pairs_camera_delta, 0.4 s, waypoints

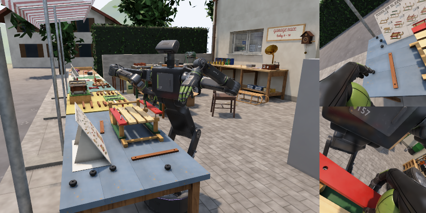R -71 -10 1615, 2 97 24, 93 -10 35, 39, tips 14 16 124, 23 70 125, 6 71 125, -10 42 56, -22 42 51. L 159 -50 1301, 0 97 26, 69 -19 70, 96, tips 15 12 123, 21 -106 124, 4 -106 125, -13 -107 122, -28 -104 102. Base. Camera 592, 0 -97 -25

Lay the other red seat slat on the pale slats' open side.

R: position x=-1 y=+3 z=+0 grip=-15 thumb thumb_x=+4 thumb_y=+44 thumb_z=-16 index index_x=-2 index_y=-22 index_z=-7 middle middle_x=+0 middle_y=-21 middle_z=-9 ring ring_x=+0 ring_y=+0 ring_z=+1 little little_x=+1 little_y=-1 little_z=+1 | L: position x=+0 y=+0 z=+0 rotation rx=-0.1 ry=+0.0 rz=+0.0 | base forward=+0 left=+0 turn_left=+0.0
